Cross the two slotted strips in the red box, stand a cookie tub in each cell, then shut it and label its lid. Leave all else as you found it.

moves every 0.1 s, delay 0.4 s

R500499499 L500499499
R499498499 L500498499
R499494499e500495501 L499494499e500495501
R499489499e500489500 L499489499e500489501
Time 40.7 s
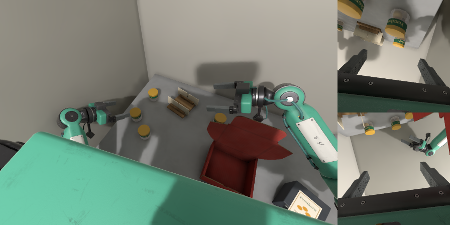C556 R538603337414538533463495407110e633620248 L444642353565548558428515568110e437656242

R500484499e500484500 L499484499e500483500
R500480499e499481500 L500480499e500480501
R500475499e500478502 L500476499e500479502
R499473499e500477503 L500473499e499479503
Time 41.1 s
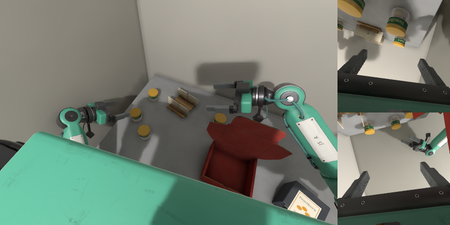C556 R538603337414538533463494407110e633620248 L444641353565548558428515568110e437656242

R499474499e500477502 L499474500e499479503
R499476499e500478501 L499476500e499478502
R500478499e500479500 L499478499e500478501
R500478499e500479500 L500478499e500479500
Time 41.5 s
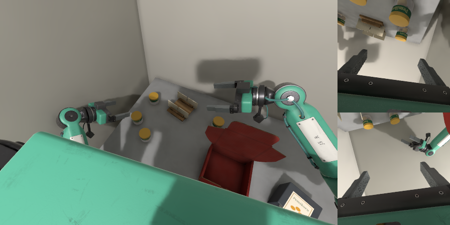C556 R538602337414538533463494407110e633620248 L445641353565548558428515568110e437657242

R500477499e500479501 L500477499e500479501
R499478499e500479501 L500478499e500479501
R499480498e499480500 L499480499e501479500
R499479498e499480500 L499479499e500479501
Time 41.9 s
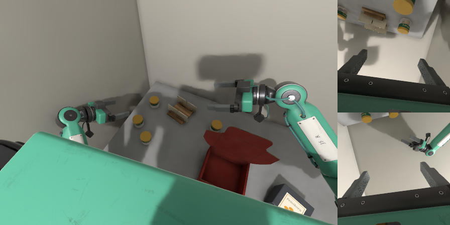C556 R538602337414538533463494407110e633620248 L444640353565548558428515568110e436657243

R500478499e499479500 L499479499e500479501
R500477499e500478501 L500478499e500479501
R499478499e500479501 L500478499e500479501
R499479499e499480500 L500478499e500479501
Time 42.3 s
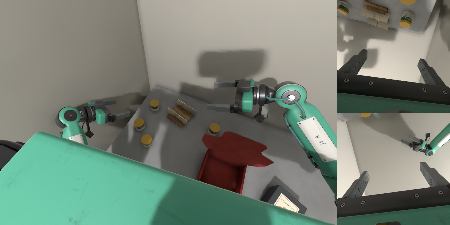C556 R538602337414538532463494407110e633620248 L444640353565548558428515568110e436657243

R499478499e499479501 L499478499e500479501
R500478499e500479501 L499478499e500479501
R500478499e500479501 L500478499e500479501
R499479499e500479500 L500479499e500479501
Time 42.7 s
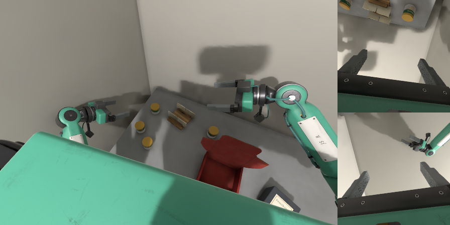C556 R538602337414538533463494407110e633620248 L445640353565548558428515568110e436657243

R499479499e499479500 L499479499e501479501
R499478499e499479500 L499478499e501479501
R500479498e499480500 L500479499e501479500
R500483498e499481498 L500483499e501479499
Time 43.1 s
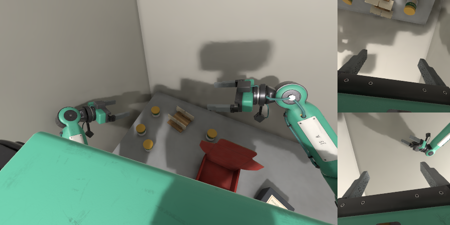C556 R538602337414538533463494407110e633620248 L445640353565548558428515568110e436657243

R499489499e499486498 L499489499e501484498
R499494499 Le501492500
hold
L500499499
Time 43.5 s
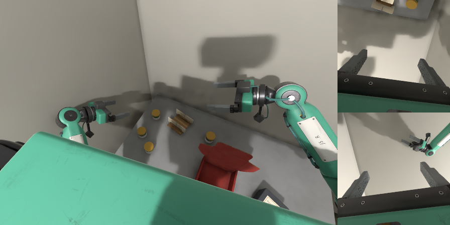C556 R538602337414538533463494407110e633620248 L445641353565548558428515568110e437657243

hold
hold
R500513518497503497496
R501528538494507494500
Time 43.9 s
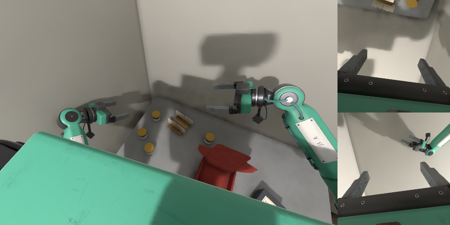C556 R538604337414538533463494407110e633620247 L444642353565548558428515568110e437656242

R501537545493508493496
R501541543493508492500
R501545538493507491496
R500547533493506490500
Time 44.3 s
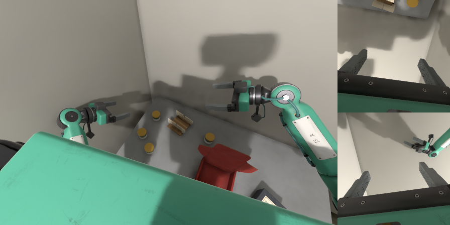C556 R538607343416542534460493409106e632620250 L444642353565548558428515568110e437656243

R500549529493506489496
R500551526493505488500
R500553524493505488496
R500554521494504488500
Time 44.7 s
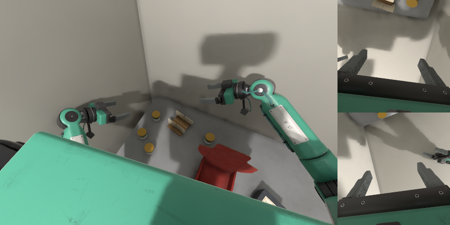C556 R539625360425555537450489414098e626620259 L444642352565548558428515568110e437656242

R501555517494504487496
R501556514494503486500
R502556511494503485496
R503557508494502485500
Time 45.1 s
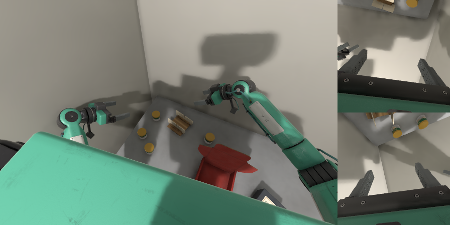C556 R539648371437570535442489419090e618621269 L444642352565548558428515568110e437656242

R503557506494502485496
R502557503494501485500
R500556502495501488496
R499552502496501491500 L502501497500501501496
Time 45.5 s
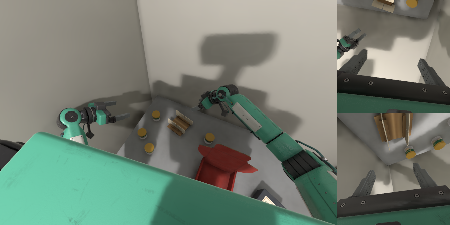C556 R539672377454584530437494422082e609622276 L444642352565548558428515568110e437656242

R499532500498500495496 L515513486499508507500
R499510499 L528526475497515513496
R501499498501500500496 L537532471497518517500
L539534474497519519496
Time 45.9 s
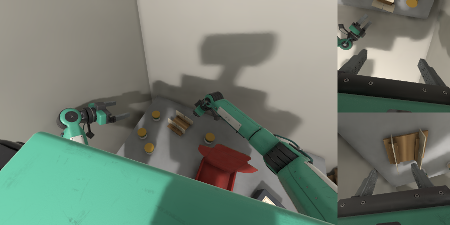C556 R540697379471593523436499424074e597623283 L445642352565549558428515568108e437656241

R501499499500500500496 L539535478498521521500
L536535482498521522496
R499499500500500500496 L533534487499521522500
L531532490500521522496
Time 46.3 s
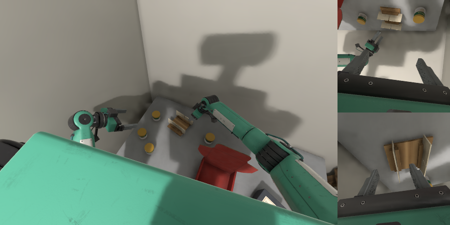C556 R539702380474594522436500423066e591623285 L457653343565563543442505581098e435655236

R500498498500500500496 L527530494501521522500
L524528498502520523496
R501499499500500500496 L520525504503519523500
L518523510503519523496
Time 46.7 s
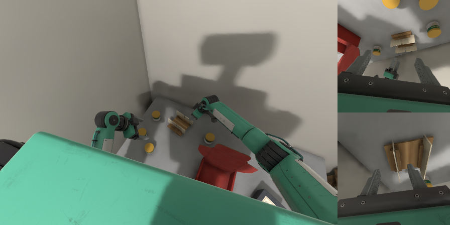C556 R539702380474594522436500423058e591623285 L471669337551583523470492595090e430654237

R500499499500500500496 L515521515503519523500
L513519520503519523496
R500499499500500500496 L512515525504518524500
L512511530505518524496
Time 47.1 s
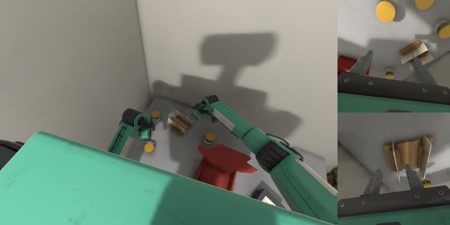C556 R539702380474594522436500423050e591623286 L481681337526596515503484599082e426655248

R500499499500500500496 L513507536505517524500
L515504542505517524496e522487557
R500499498500500500496 L517500546505516523500e526483557
L517497546505515522496
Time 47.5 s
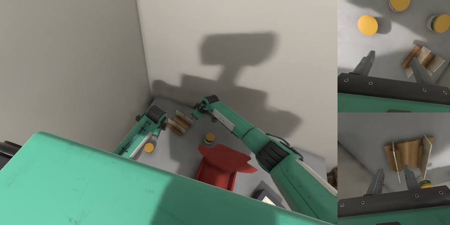C556 R539702380474594522436500423042e591623285 L487689347495598517535486593074e428655267

R500499498501500500496 L512497529503510514500
L505498509501504504496
R499498498500500500500
L499498498500500499496
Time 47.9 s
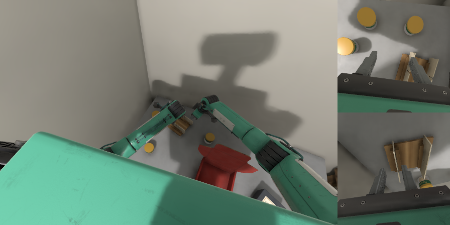C556 R539702379474594522436500423034e591623285 L493691365467590528559497580066e437650290

hold
L500500500500500500496
hold
L500499498501500500496
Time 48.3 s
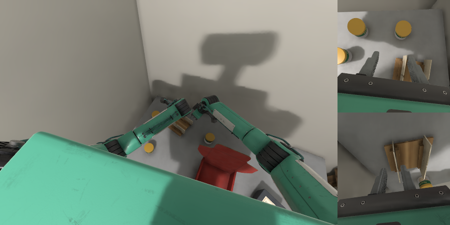C556 R539702379474594522436500423030e591624285 L495691370462587532564500577058e442647297

L500498498
L500499498500500500496
L500499499
L500499499500500500496
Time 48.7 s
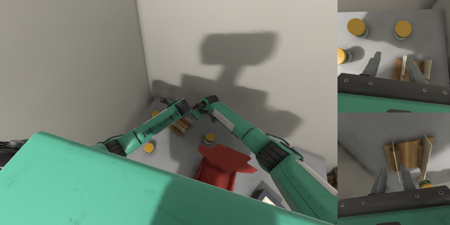C556 R539702379474594522436500423030e591623285 L495691370461587532564500577050e442647297

hold
L500499499500500500496
hold
L499499499500500500496
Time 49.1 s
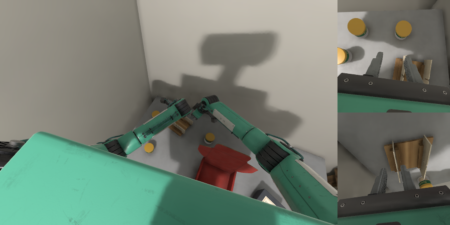C556 R539702379474594522436500423030e591623285 L495691370461586532564500577042e442647297

hold
L500499499500500500496
R498508500
R495522501
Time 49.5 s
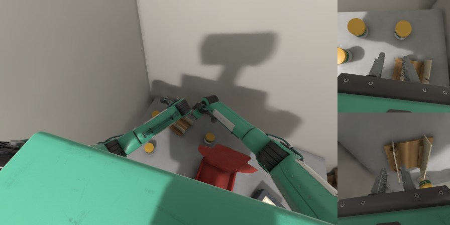C556 R539702379474594522436500423030e591623285 L495691370461586532564500577034e442647297

R492531502
R492531502
R494525502
R497520500
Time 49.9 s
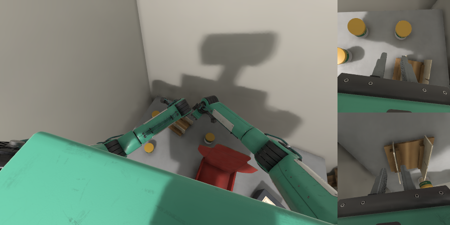C556 R538705380474594522436500423030e590624285 L495691370461586532564500577030e442647297

R499512500
R500504499500501501500
hold
R501498498500500500494
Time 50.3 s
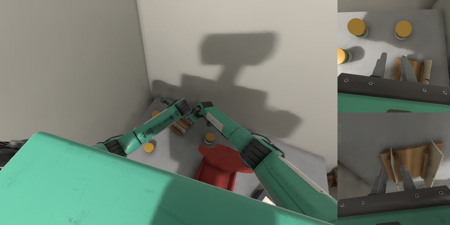C556 R536717381474594522436500423030e578625288 L495691370461587532564500577030e442647297

hold
R500498498501500500494
hold
R501499498500500500494
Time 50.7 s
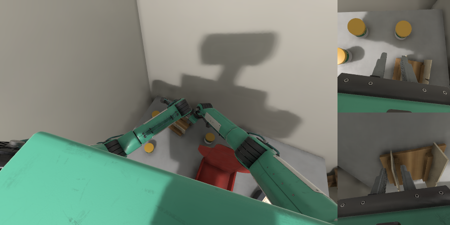C556 R535720381473594522435499424026e574624289 L495691370461587532564500577030e442647297

R500498499
R500498499500500500496
hold
R500498498500500500497
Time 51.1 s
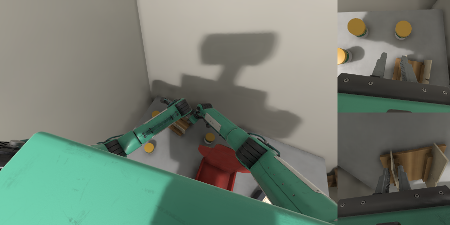C556 R535720381473594522435500424012e574625289 L495691370461587532564500577030e442647297

hold
hold
hold
hold
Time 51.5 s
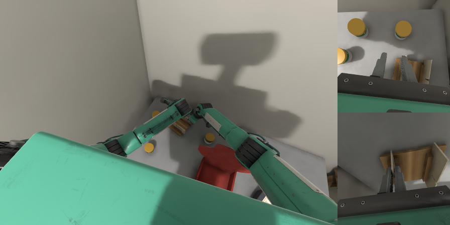C556 R535720381473594522436500424003e574625289 L495691370461587532564500577030e442647297

R500499498500500500504
R500498498
R500497497
hold
R500498498
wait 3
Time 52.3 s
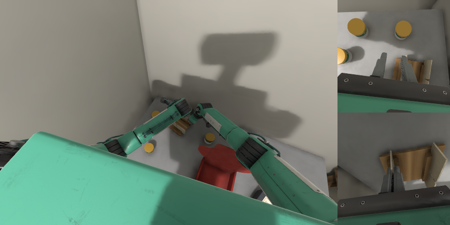C556 R535719381473594522435499424002e574625289 L495691370461587532564500577030e442647297

hold
R500486498
R501473498500501500500e520502494 L500498499500500499500
R506461494501503502500e535503487
R512455487501506506500 L500499498
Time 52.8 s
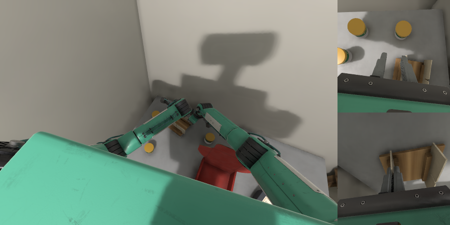C556 R535719381473594522436499424002e574625289 L495691370461587532564500577030e442647297

R522457479502511510500
R530463473502515514500
R534466469502517516500
R533467469502517518500
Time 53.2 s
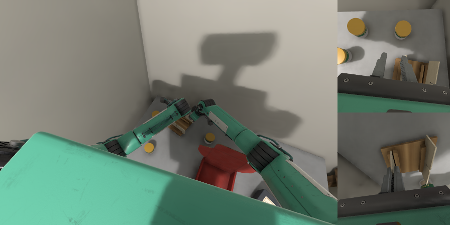C556 R537707379473593524433499426002e584626285 L495691370462587532564500577030e442647297

R532467469502518519500
R532466469501518520500
R530465469501518521500
R529465468501518522500 L502500498
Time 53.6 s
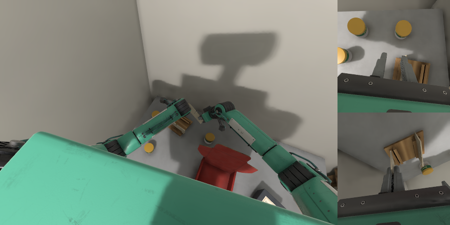C556 R549692369461586533420487441002e607629269 L495691370462587532564500577030e441647297

R528465467500518524500 L517503494
R528464467499517526500 L532506489
R527465467499516527500e515494445 L541508486501500500500
R525466467499516528500 L541509486
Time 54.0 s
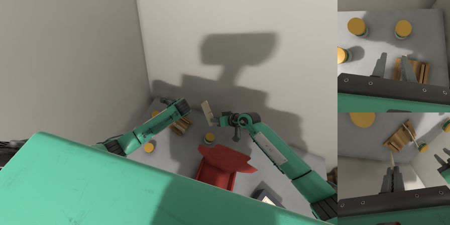C556 R562678356449572547415463463002e623630246 L495691370462587532564500577030e442647297

R522466467498515529500 L541509486
R519466468498513530500 L537510487e533493500
R517467469498511530500 L527519492e526493501
R515469470498510530500 L514526497e518495501
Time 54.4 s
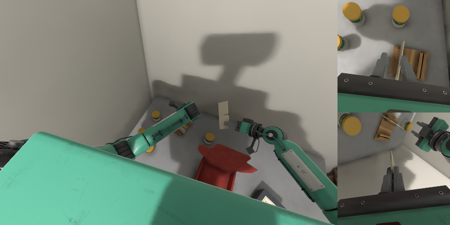C556 R574663343439552560427433484002e631627223 L508694366462587532564500577030e451647296

R512470470498508531500e476511458 L504520499
R510471470498507532500e471514461
R508472471498505532500e469514466
R506473471498503532500
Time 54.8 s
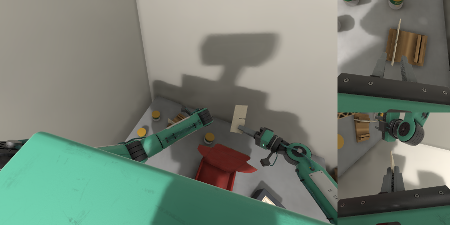C556 R582650330434527570459409497002e632624202 L522701362462587532564500577030e464645296

R504475471498501533500
R501477472498500532500
R498477473499498532500
R496479473500496532500
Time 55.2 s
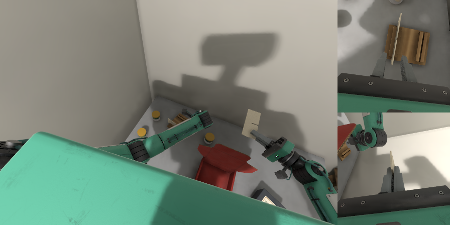C556 R587638317434499575503400502002e623628185 L523704362462587532564499577030e466644296

R493480473501494532500
R490481474501493530500
R486483475502491529500
R483485475503489529500
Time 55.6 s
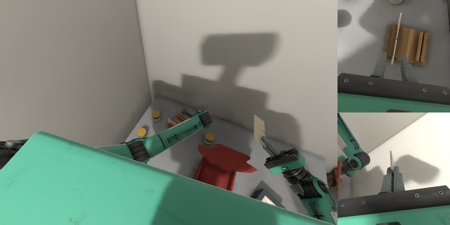C556 R587628306440471574548412505002e611631174 L523704362462587532564499577030e466644296

R480486475503487529500
R479489478504487526500
R486493486503492517500
R494497494
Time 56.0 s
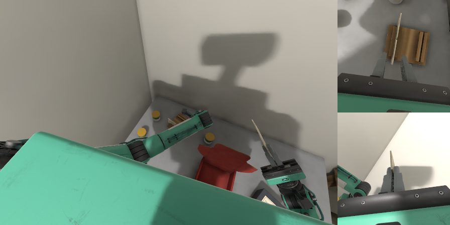C556 R583621295450445567580441511002e599634168 L523704363462587532564499577030e466644296

hold
hold
hold
L499499499
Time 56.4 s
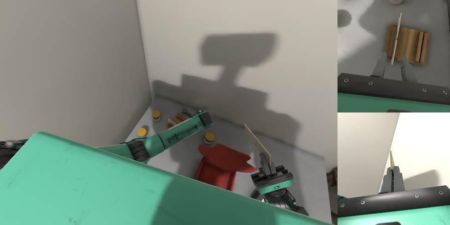C556 R577617288462428558592468521002e590637165 L523704363462587532564499577030e466644296

R497500500 L498499499
R496500500 L498498499
hold
hold
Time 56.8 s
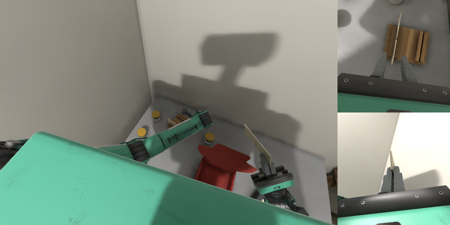C556 R577617288461428558592467521002e590637165 L523704362462587532564499577030e466644296

hold
L497519504500501500500
L494538509500502501500
L493539509
L495527506
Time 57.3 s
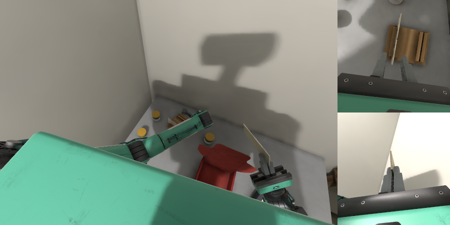C556 R576617288461428558592467521002e590637165 L523704362462587532564499577030e466644296

L497514502
hold
hold
L499499499500500499494
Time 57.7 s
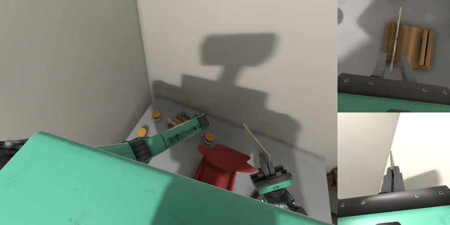C556 R576617288461428558592467521002e590637165 L522716365461586533565500576030e469643297

hold
L499499500500500500494
hold
L499499499500500500494
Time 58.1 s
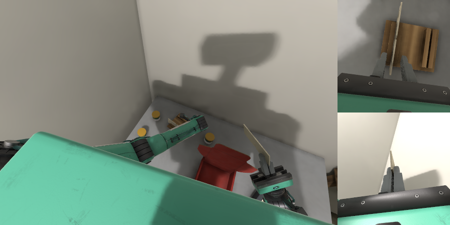C556 R576617288461428558592467521002e590637165 L521720366462586533565500576030e470642297

hold
L499499499500500500496
hold
L499499500500500500497
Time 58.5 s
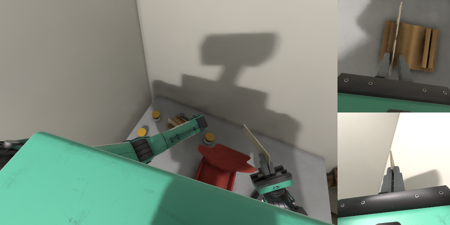C556 R576617288461428558592467521002e590637165 L521720366462586533565500576018e470642297

hold
hold
hold
L499488499
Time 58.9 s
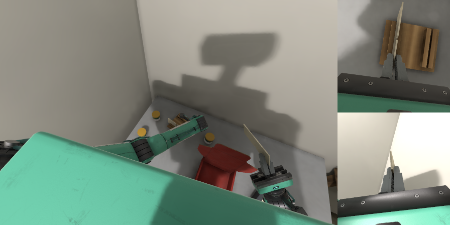C556 R576617288461428558592467521002e590637165 L521720366462586533565500576006e470642297

L499475500500502499500
L498462503501507500500e479505503
L496455506503514501500
L497459508504522501500
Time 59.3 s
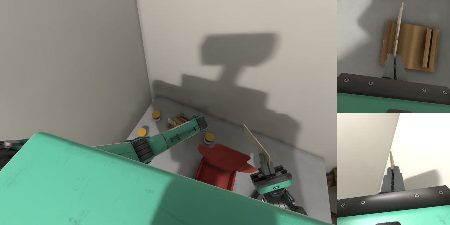C556 R576617288461428558592467521002e590637165 L521719366462586532565500576002e470642297

L499469509505528500500
L504473507506531500500
L509473503506532499500e463498510
L515471497506532498500e466495512
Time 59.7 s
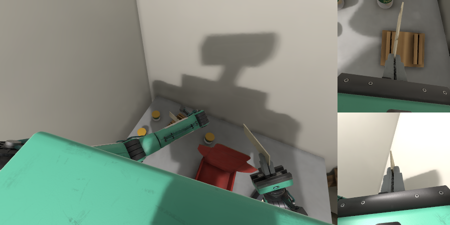C556 R576617288461428558592467521002e590637165 L521703368467586540575498566002e462644298

L520468491505532497500e470494512
L526466484505532497500e475494511
L530463478504531496500e480493512
L532462473503530495500e485492512
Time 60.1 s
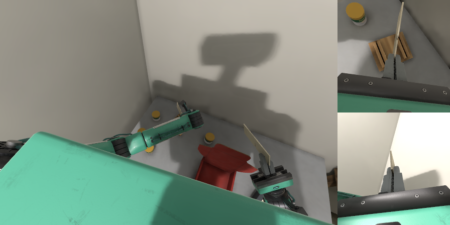C556 R577617288461428558592467521002e590637165 L524691370490582557597494525002e447645301

L533462468503529494500e489491512
L533464464502527494500e493491512
L533464461502526494500e498491513
L531466458501525495500
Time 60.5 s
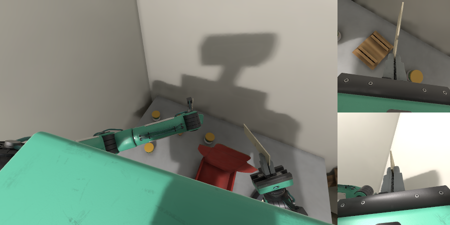C556 R577617288461428558592467521002e590637165 L536677362522577560597489479002e436643305

L529467455500525495500
L527469454499524494500
L525471452499523494500
L522473448498523494500e507491512
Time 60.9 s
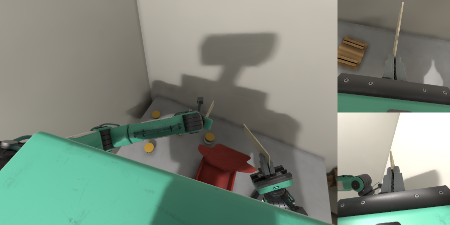C556 R577617288461428558592467521002e590637165 L550662346549572548580483443002e432639310

L520474445497523494500e507491513
L517477444497523494500
L517480443496523495500
L520483445496522495500
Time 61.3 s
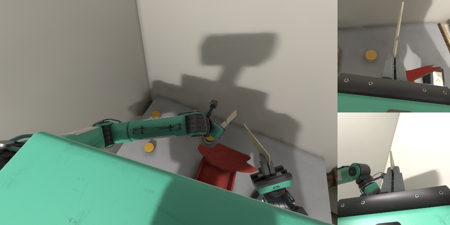C556 R577617288461428558592467521002e590637165 L561649326568568527555477420002e434636315

L522487452496519496500
L514493471498511498500
L504497490499504499500
hold
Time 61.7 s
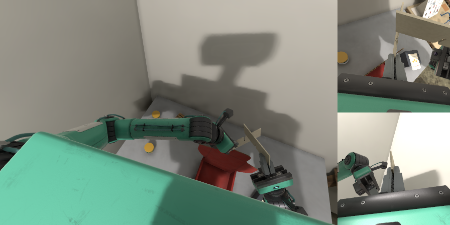C556 R577617288461428558592467521002e590637165 L569640303578563500524470408002e438633319

hold
hold
L500499499
R502500502499500500500
